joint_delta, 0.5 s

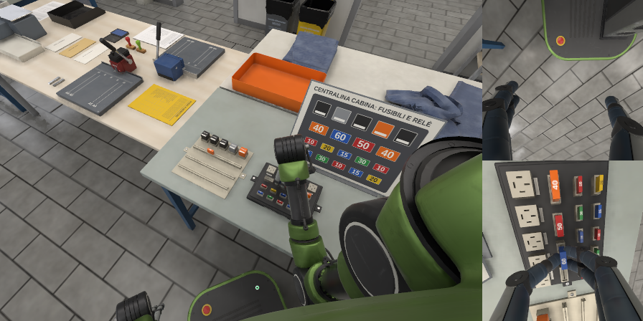R joints 9 -7 131 -21 -98 -147, 402 -299 867, -9 10 -99, -64 75 13, 2, tips 0 -9 145, 12 10 146, -12 10 146. L joints 10 -38 110 -12 -108 -16, 129 253 630, 4 2 -100, -99 11 -4, 126, tips 0 75 145, 12 -74 147, -12 -74 147. Torso joints 572. Base. Head -21 56. Camera 97 -25 1566, 52 -20 -83, -35 -94 0

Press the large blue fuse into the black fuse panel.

R500488481501528510498t500525486i500476487m500477488 L498500500501498502500 B500500500 E500500
